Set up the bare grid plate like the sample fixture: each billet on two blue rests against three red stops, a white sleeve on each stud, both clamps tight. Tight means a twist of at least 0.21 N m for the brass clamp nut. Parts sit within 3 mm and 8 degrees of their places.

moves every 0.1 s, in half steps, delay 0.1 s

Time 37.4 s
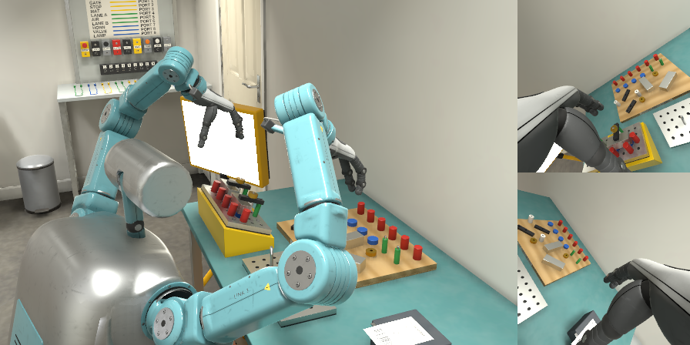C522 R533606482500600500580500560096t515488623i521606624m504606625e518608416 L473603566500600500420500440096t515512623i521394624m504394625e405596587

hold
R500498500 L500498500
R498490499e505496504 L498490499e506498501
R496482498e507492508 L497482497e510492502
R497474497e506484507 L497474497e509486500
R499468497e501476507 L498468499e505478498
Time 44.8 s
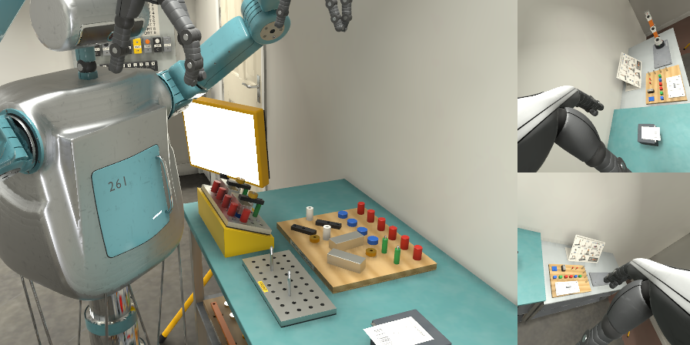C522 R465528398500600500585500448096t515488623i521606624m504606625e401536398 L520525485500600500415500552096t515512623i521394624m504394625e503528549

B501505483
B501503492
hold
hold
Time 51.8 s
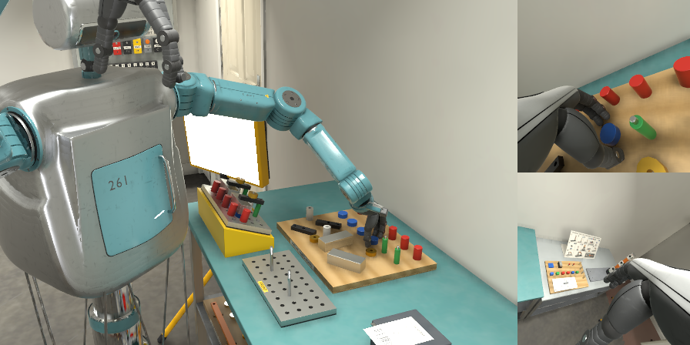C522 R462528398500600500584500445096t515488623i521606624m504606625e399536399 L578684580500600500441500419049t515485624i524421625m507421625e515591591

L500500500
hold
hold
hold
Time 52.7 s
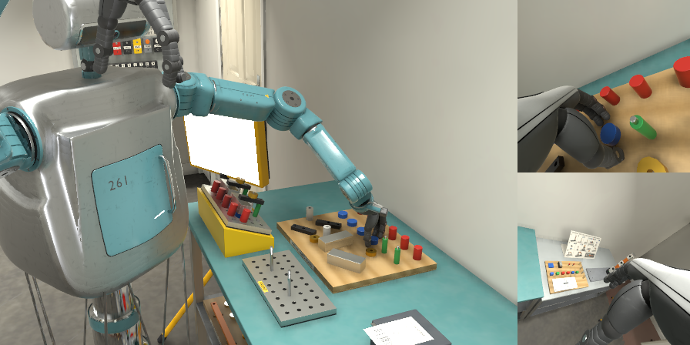C522 R463528398500600500584500445096t515488623i521606624m504606625e399536399 L578684580500600500441500419043t515483624i524424626m507424625e515591592

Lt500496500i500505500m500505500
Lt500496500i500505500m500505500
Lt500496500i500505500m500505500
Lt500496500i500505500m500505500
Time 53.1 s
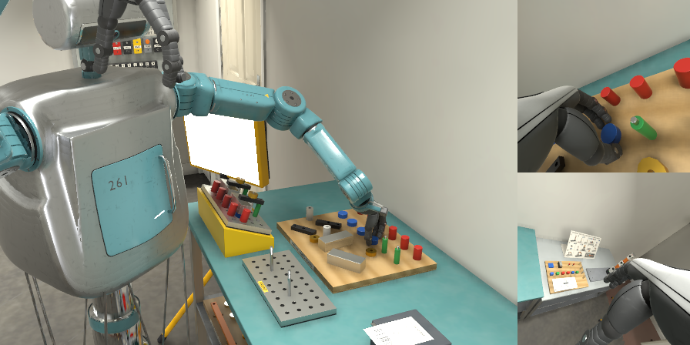C522 R463528398500600500584500445096t515488623i521606624m504606625e399536399 L578684580500600500441501419033t515478624i524430625m507430625e515591592

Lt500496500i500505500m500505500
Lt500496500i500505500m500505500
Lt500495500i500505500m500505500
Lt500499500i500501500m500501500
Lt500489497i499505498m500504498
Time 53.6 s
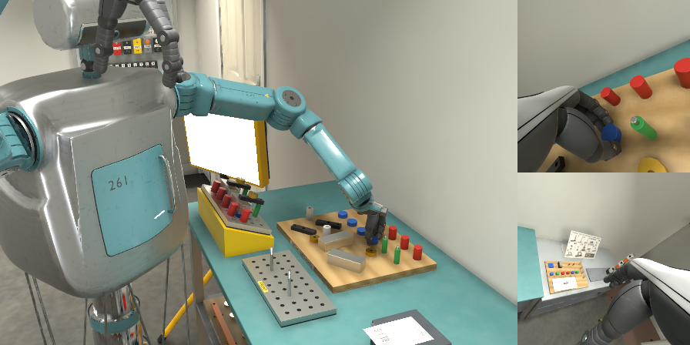C522 R463528398500600500584500445096t515488623i521606624m504606625e399536399 L578684580500600500441501419025t516475625i524435626m507435626e515591592

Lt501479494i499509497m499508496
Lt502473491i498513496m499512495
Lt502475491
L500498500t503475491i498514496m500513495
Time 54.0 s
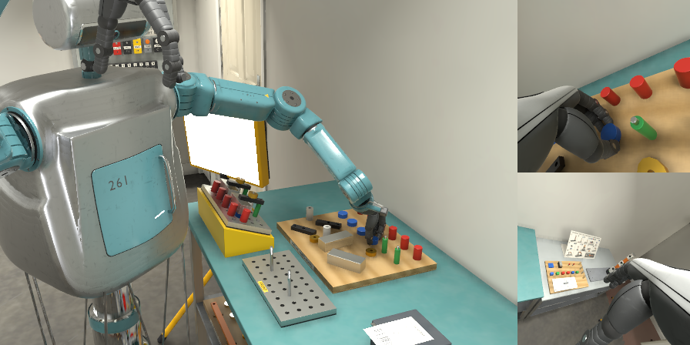C522 R463528398500600500584500445096t515488623i521606624m504606625e399536399 L578684580500600500441501419022t515472624i524435625m506436625e515591592

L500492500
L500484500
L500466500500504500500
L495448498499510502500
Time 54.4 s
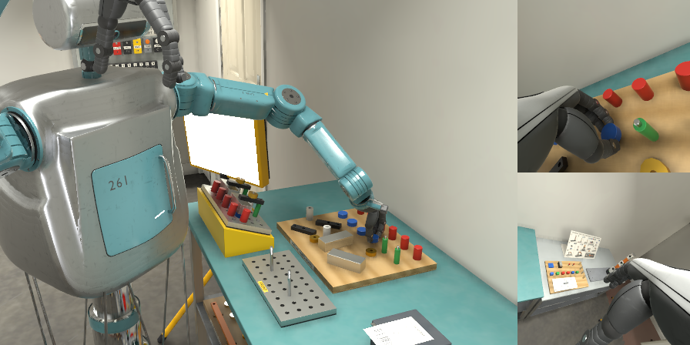C522 R463528398500600500584500445096t515488623i521606624m504606625e399536399 L578680580500600501440501420022t516472624i524435626m507436625e514589594

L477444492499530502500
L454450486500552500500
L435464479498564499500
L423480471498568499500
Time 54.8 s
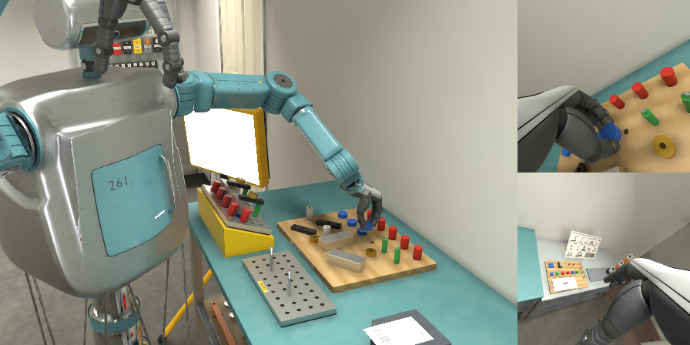C522 R463528398500600500584500445096t515488623i521606624m504606625e399536399 L569669577500600500417500444021t516472624i524435626m507436625e507582609

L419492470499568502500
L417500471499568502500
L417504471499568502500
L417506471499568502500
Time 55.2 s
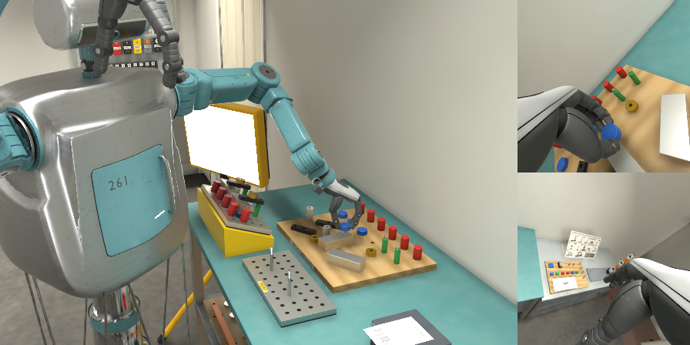C522 R463528398500600500584500445096t515488623i521606624m504606625e399536399 L551668570500600500400500493021t516472624i524435626m507436625e496579621

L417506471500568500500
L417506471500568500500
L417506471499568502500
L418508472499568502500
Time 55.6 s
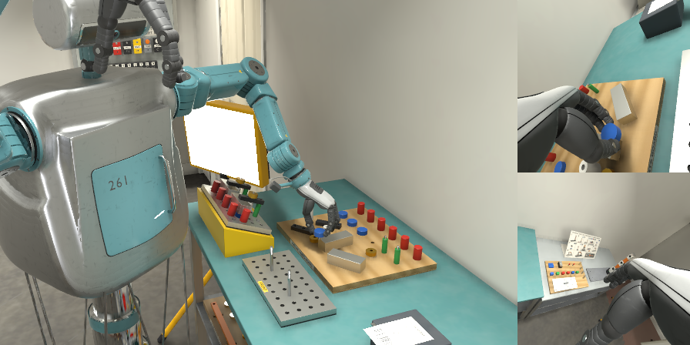C522 R463528398500600500584500445096t515488623i521606624m504606625e399536399 L533669563501600500409501543021t516472624i524435626m507436625e489576627

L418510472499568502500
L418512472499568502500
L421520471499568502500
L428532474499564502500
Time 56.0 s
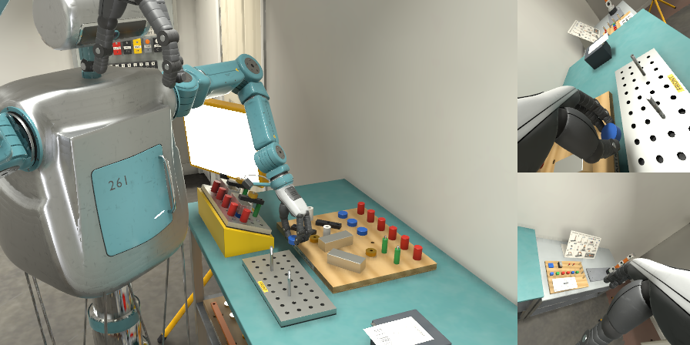C522 R463528398500600500584500445096t515488623i521606624m504606625e399536399 L516672557501600500442500582021t516472624i524435626m507436625e487575628

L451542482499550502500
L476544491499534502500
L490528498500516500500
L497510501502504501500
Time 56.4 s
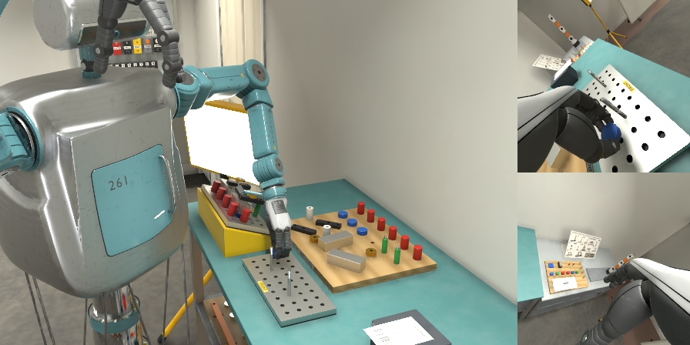C522 R463528398500600500584500445096t515488623i521606624m504606625e399536399 L509680554500600500467500594021t516472624i524435626m507436625e491578625

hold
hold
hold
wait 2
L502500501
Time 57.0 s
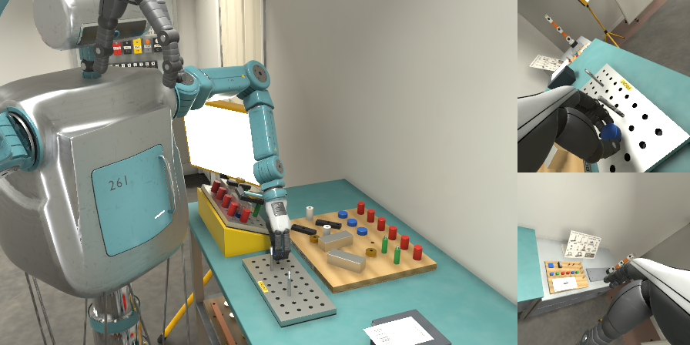C522 R463528398500600500584500445096t515488623i521606624m504606625e399536399 L509680554500600500467500594021t516472624i524435626m507436625e491579625

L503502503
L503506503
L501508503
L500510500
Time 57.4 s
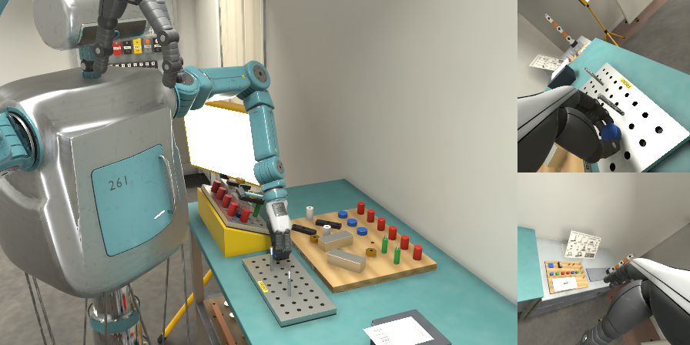C522 R463528398500600500584500445096t515488623i521606624m504606625e399536399 L509681555500600500467500594021t516472624i524435626m507436625e492579625

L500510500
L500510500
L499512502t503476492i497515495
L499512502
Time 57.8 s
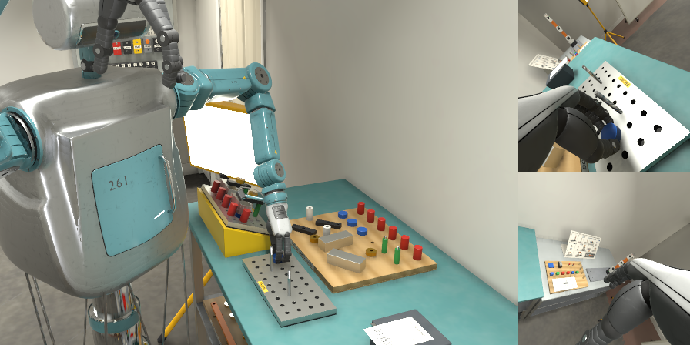C522 R463528397500600500584500445096t515488623i521606624m504606625e399536399 L509683555500600500467500594022t516472624i524435626m507436625e493580623

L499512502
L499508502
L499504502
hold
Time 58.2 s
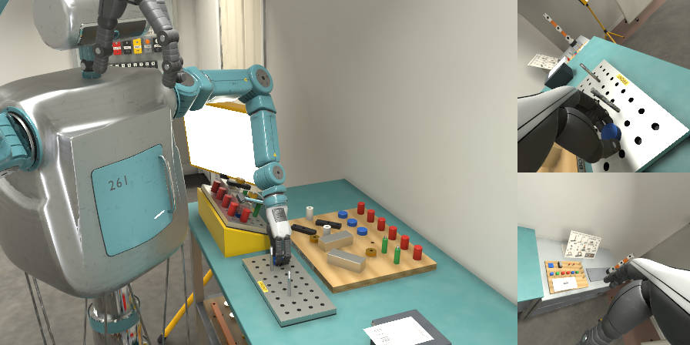C522 R462528398500600500584500445096t515488623i521606624m504606625e399536399 L509684555500600500467500594022t516473624i524435626m507436625e493581623

hold
Lt501481494i498511496m499510496
L499502502t500493499i499504499m500503499
Lt500501500i500499500m500499500
L501500503t500501500i500499500
Lt500501500i500498500m500498500
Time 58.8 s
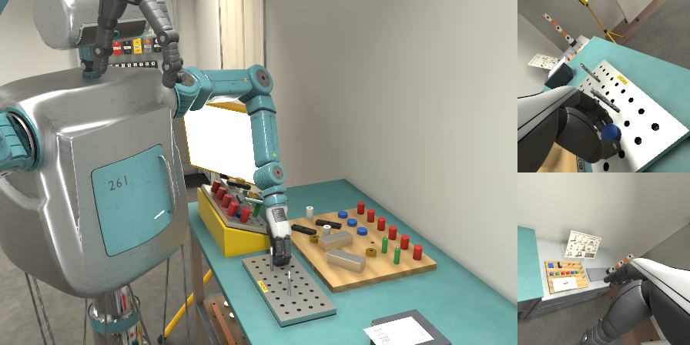C522 R463528397500600500584500445096t515488623i521606624m504606625e399536399 L509684555500600500467500594025t516474624i524433626m507434625e493581623

L500498500t500502500i500498500m500498500
L500496500t500505500i500494500m500494500
L502490501t500505500i500494500m500493500
L505472502t499503500i500496500m500495500
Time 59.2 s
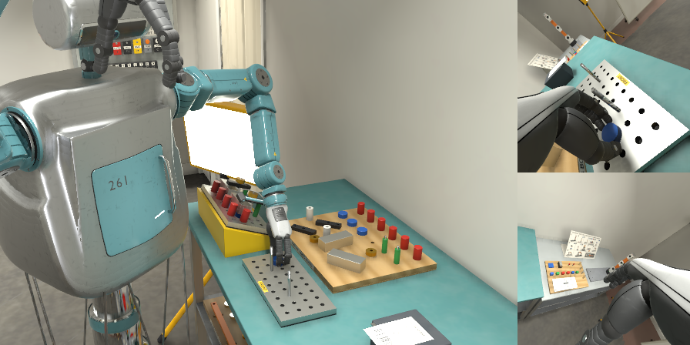C522 R463528398500600500584500445096t515488623i521606624m504606625e399536399 L510683555500600500466500594034t516478624i524428626m507429625e493580624

L512456508500498500500
L526462516500496500500
L536474523500496500500
L543482526500496500500
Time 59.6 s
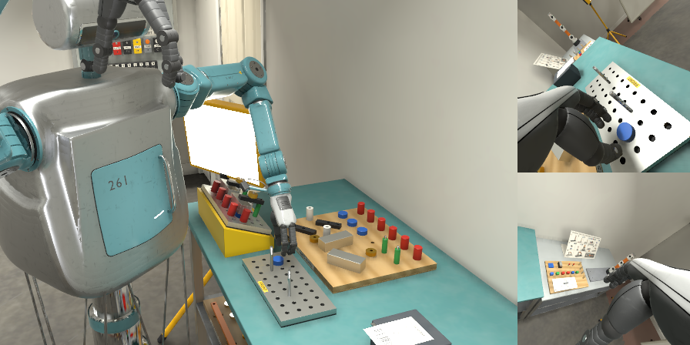C522 R462528398500600500584500445096t515488623i521606624m504606625e399536399 L514676558500600501464499593037t515479624i524427626m507427625e489575627

L546484525500496500500
L545488527500496500500
Re500500500 L545494527500496500500e503490497
L547496528498496499500
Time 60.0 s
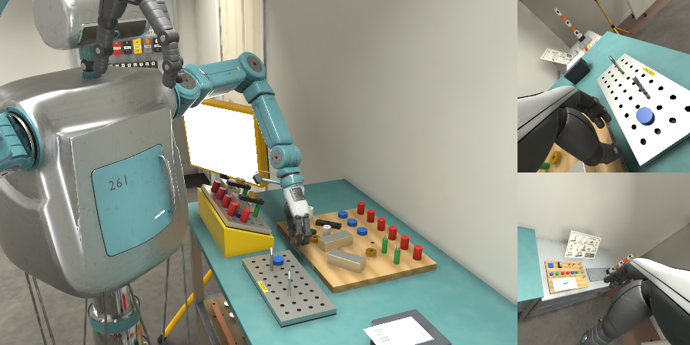C522 R462528398500600500584500445096t515488623i521606624m504606625e399536399 L524673564500600500461499592037t515479624i524427626m507427625e489573627

L548498529500494500500
L566496539500492500500
L582496551500492500500
L593494556498492499500
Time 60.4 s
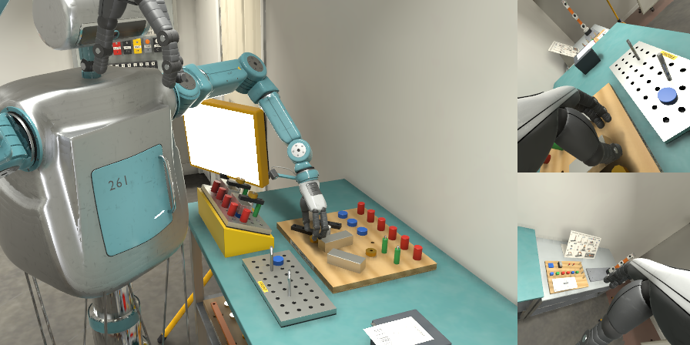C522 R462528398500600500584500445096t515488623i521606624m504606625e399536399 L538672573500600500457500590037t515479624i524427626m507427625e490574626

L593496556500492500500
L593498556501490498500
L595498557501490498500
L593506556501490498500
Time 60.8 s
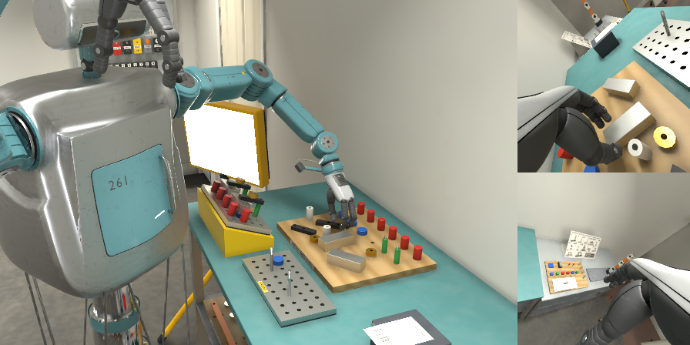C522 R463528398500600500584500445096t515488623i521606624m504606625e399536399 L559671585500600500451500587037t515479624i524427626m507427625e495580622

L590516552501490498500
L564532538503492499500
L534542522
L512532512
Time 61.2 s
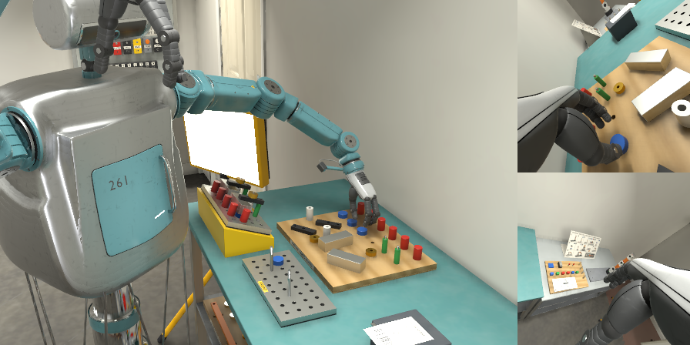C522 R463528398500600500584500445096t515488623i521606624m504606625e399536399 L573677593500600500447500585037t515479624i524427626m507427625e503591611

L503512503500498500500
hold
hold
L500514500t500497500i500503500m500502500e495516496
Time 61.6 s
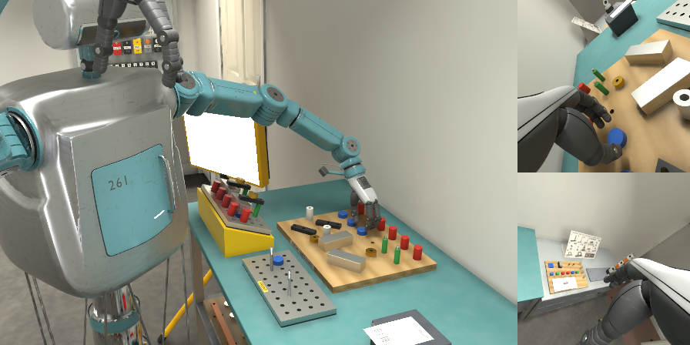C522 R463528398500600500584500445096t515488623i521606624m504606625e399536399 L573679594500600499446500584037t515479624i524427626m507427625e504593610

L500526500t500494500i500506500m500505500e494528489
L500526500i500506500m500505500e497524488
L500516500501500498500t500495500i500506500m500505500e499514493
Lt500496500i500506500m500505500e499506497
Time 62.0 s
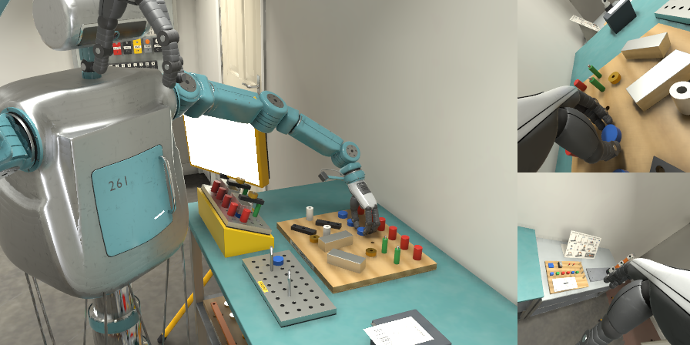C522 R463528398500600500584500445096t515488623i521606624m504606625e399536400 L573684594500600500446500584026t515474625i524433626m507432625e503598608

Lt500501500i500506500m500505500
L500502500t500496499i499504499m500502499
Lt501485495i499507497m500505497
Lt502474492i498510496m499509496
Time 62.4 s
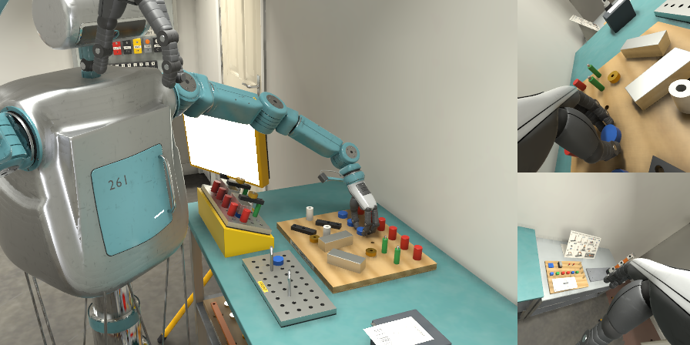C522 R463528397500600500584500445096t515488623i521606624m504606625e399536399 L573684594500600500446500584023t515473624i524436625m507434625e503598607

Lt503472491i498512496m499510496
Lt503474492i498513496m499511496
hold
L500494500
L500484500
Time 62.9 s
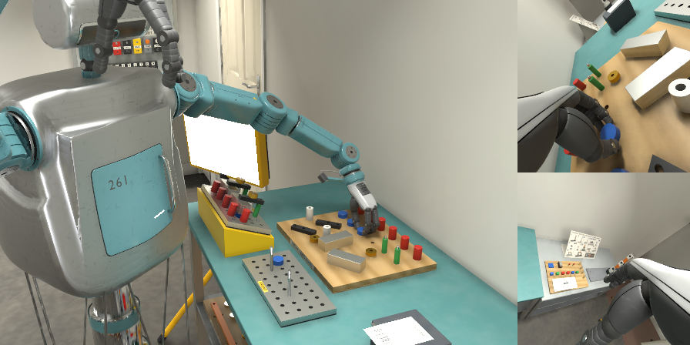C522 R463528398500600500584500445096t515488623i521606624m504606625e399536399 L573684594500600500446500584022t515472624i524435625m506435625e503598608

L499466497500502500500e491478524
L493450492500504500500e483464536
L471448476500512500500
L450454455500518500500
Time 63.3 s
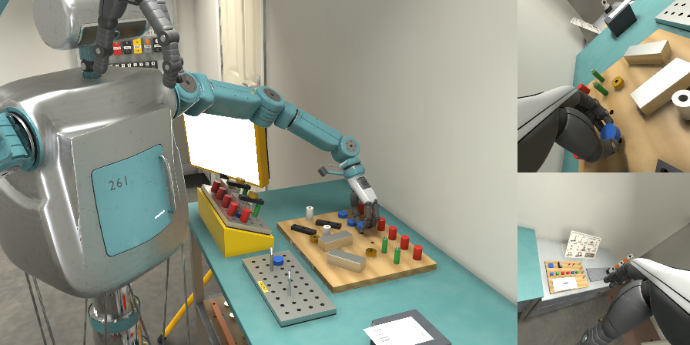C522 R463528398500600500584500445096t515488623i521606624m504606625e399536399 L572676592501600500448500585021t515472624i524435626m506435625e500590615

L433470441499520502500
L423484432499522502500
L421494429499522502500
L421500429499522502500
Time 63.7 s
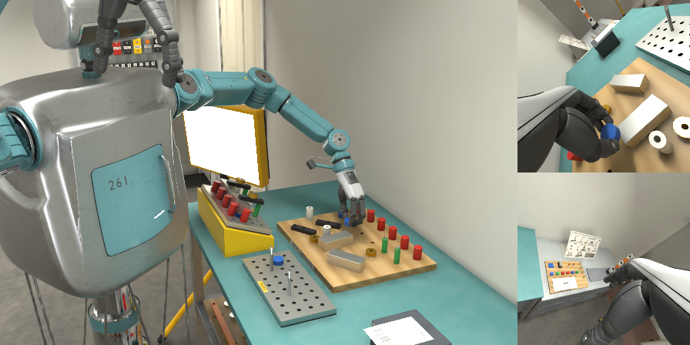C522 R463528398500600500584500445096t515488623i521606624m504606625e399536399 L557670579500600501462500592021t515472624i524435626m506435625e495581622

L420502430499524502500
L421502431499524502500
L422502429498522499500
L422502429498522499500
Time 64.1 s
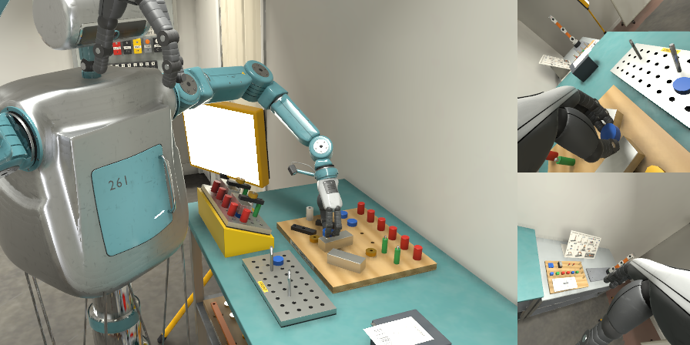C522 R463528398500600500584500445096t515488623i521606624m504606625e399536399 L540670564500600501478499598021t515472624i524435626m506435625e494578623

L421504429499522502500
L422506429499522502500
L423516432499522502500i497514495
L432526438500522500500
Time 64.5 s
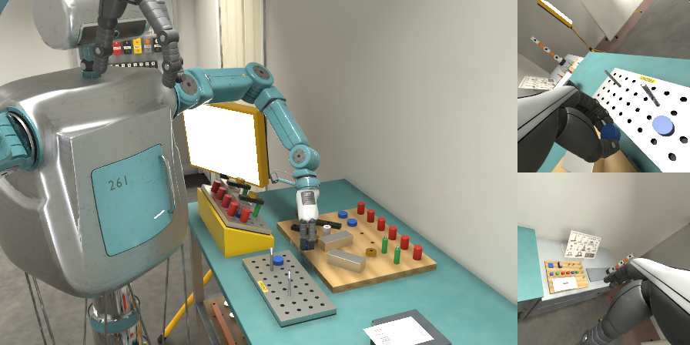C522 R463528398500600500584500445096t515488623i521606624m504606625e399536399 L523672548500600500495500600021t515472624i524435626m506435625e495582621

L451538458500516500500
L474542479500510500500
L493528492
hold
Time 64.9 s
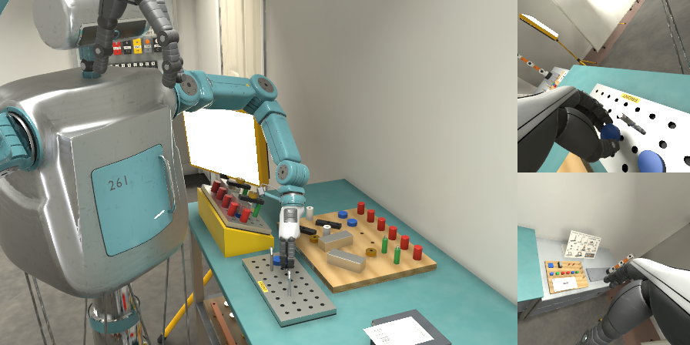C522 R463528398500600500584500445096t515488623i521606624m504606625e399536399 L514680540500600500505500600022t515472624i523435625m506435625e497590618

hold
hold
L499502502
L501504503
L501506503
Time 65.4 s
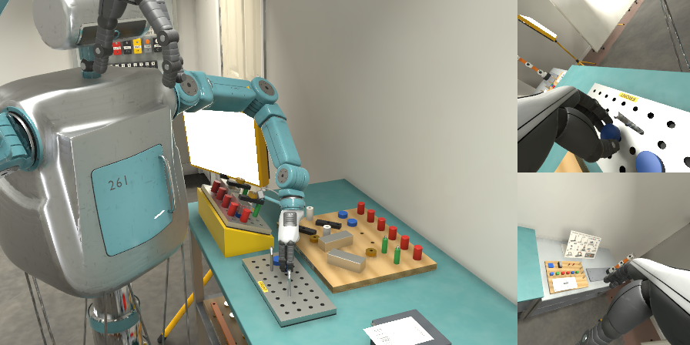C522 R463528398500600500584500445096t515488623i521606624m504606625e399536399 L514680541500600500505500600022t515472624i523435625m506435625e497590618

L500508500
L500510500
L500510500
L499510502
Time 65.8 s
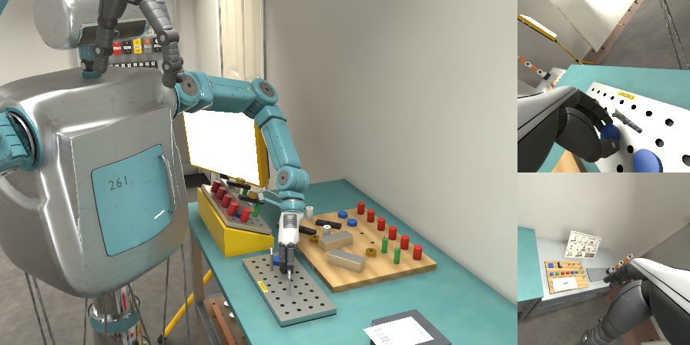C522 R463528398500600500584500445096t515488623i521606624m504606625e399536399 L514682541500600500505500600022t515472624i523435625m506435625e497591618

L499510502
L500510500
L500512500e505504494
L500510500e507500494
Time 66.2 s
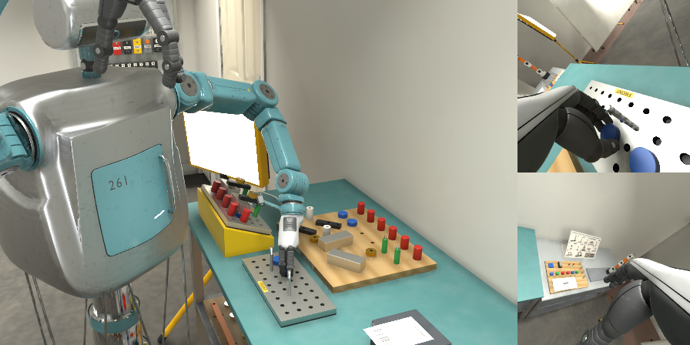C522 R463528398500600500584500445096t515488623i521606624m504606625e399536399 L514684541500600500505500600022t515472624i523435625m506435625e497592617

L500500500
hold
hold
hold
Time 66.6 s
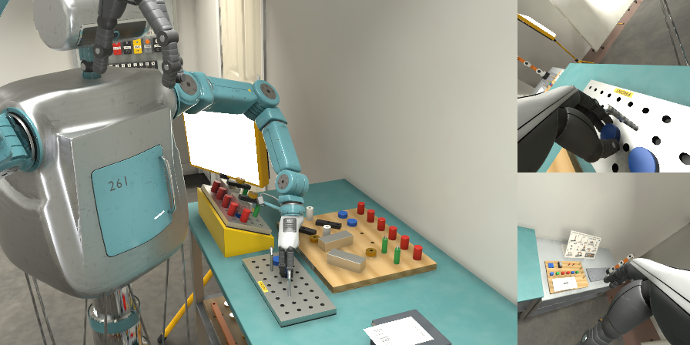C522 R463528398500600500584500445096t515488623i521606624m504606625e399536400 L514684541500600500505500600022t515472624i523435625m505435625e498592617

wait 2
Lt502476492i498514496m500510497
L500500500t501488497i499507499m500505499
Lt500501500i500499500m500501500
L500498500m500499500
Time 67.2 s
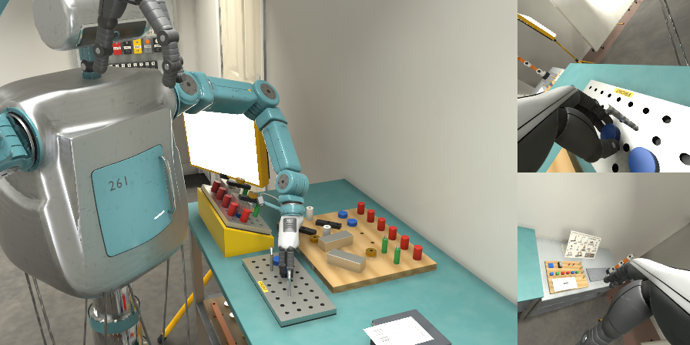C522 R463528398500600500584500445096t515488623i521606624m504606625e399536400 L514684541500600500505500600023t515473624i523434626m505434625e498592617

Lt500501500i500498500m500498500
Lt500501500i500498500m500498500
L500498500t500503500i500497500m500497500
L500494500t500506500i500494500m500494500
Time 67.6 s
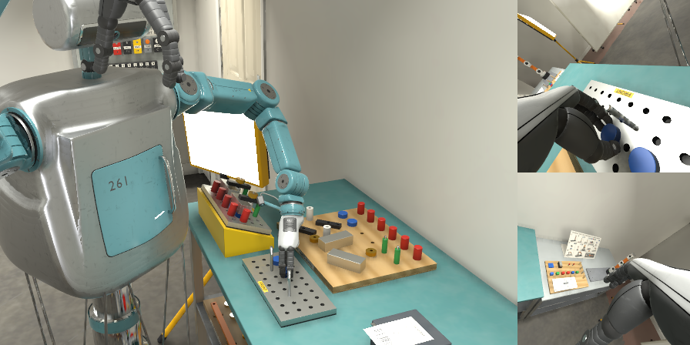C522 R463528398500600500584500445096t515488623i521606624m504606625e399536400 L514684541500600500505500600028t515475625i524432626m505432625e498591617

L502490501t500505500i500496500m501495500
L505472504500496500500i500497500m501497500
L511456514500492500500t500501500
L533454539500486500500
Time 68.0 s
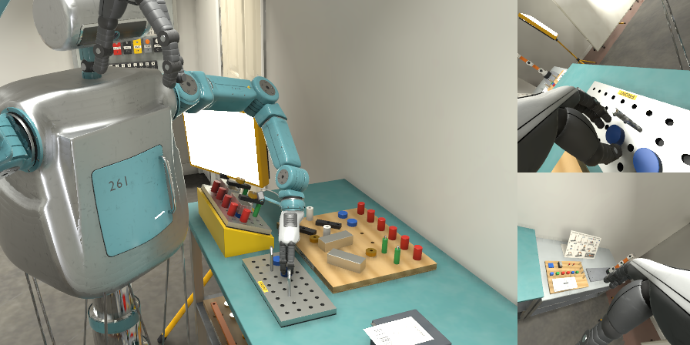C522 R463528397500600500584500445096t515488623i521606624m504606625e399536400 L515678542500600500502500600037t515480624i524427626m506427625e497587619

L554462564500480500500
L565476580500476500500
L567488584500474500500
L569496584500474500500
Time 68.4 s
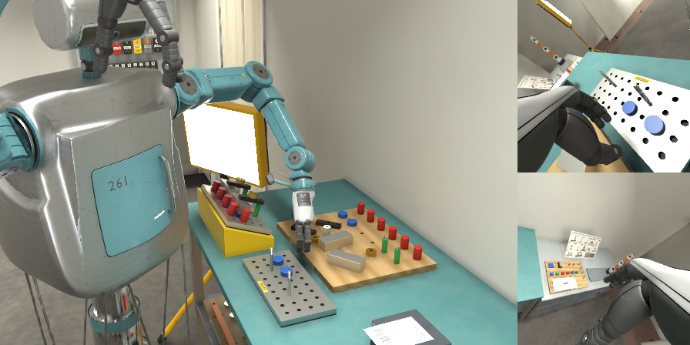C522 R463528398500600500584500445096t515488623i521606624m504606625e399536400 L528672558500600500485500599037t515480624i524427626m506427625e493578624

L571496585500474500500
L570498587500474500500
L569498584500476500500
L567498584500476500500
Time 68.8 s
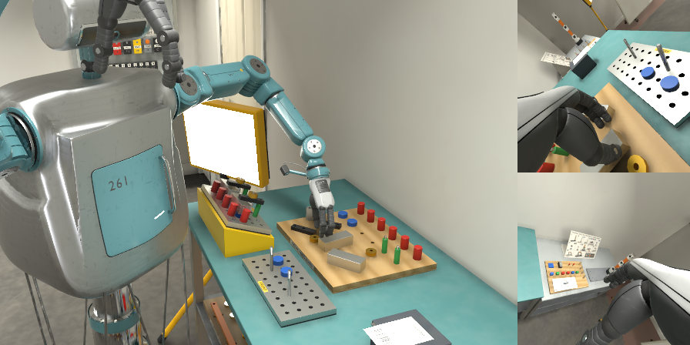C522 R463528398500600500584500445096t515488623i521606624m504606625e399536400 L543672577500600500467500594037t515480624i524427626m506427625e492575625

L567498584500474500500
L569498584500474500500
L569500584500474500500
L567508584501474498500
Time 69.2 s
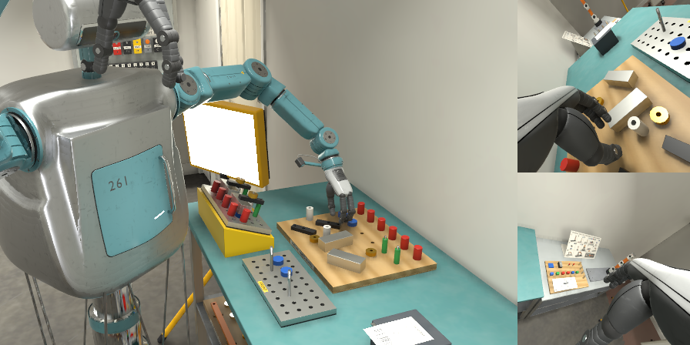C522 R463528398500600500584500445096t515488623i521606624m504606625e399536400 L558671595500600499449500586037t515480624i524427626m506427625e493579623

L564518577503476499500
L544532553503482499500
L523542526500488500500
L508530510
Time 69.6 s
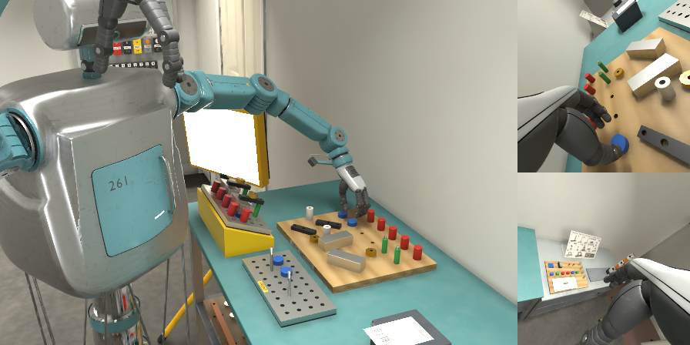C522 R463528398500600500584500445096t515488623i521606624m504606625e399536400 L568677607500600499438500578037t515480624i524427626m506427625e498590617

L503510503503498499500
L499502502
hold
L500502500t500496500i500504500m500503500
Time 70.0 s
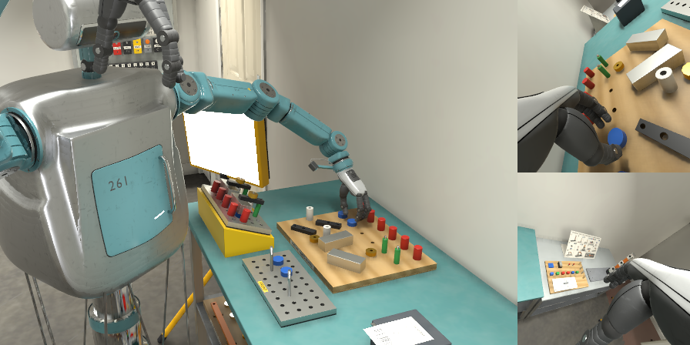C522 R462528398500600500584500445096t515488623i521606624m504606625e399536400 L568679608500600500437500578037t515480624i524427626m506427625e498591617

L500512500t500494500i500506500m500505500
L498524499i500506500m500505500e500530491
L500524500t500495500i500506500m500505500
L499518502t500495500i500506500m500505500
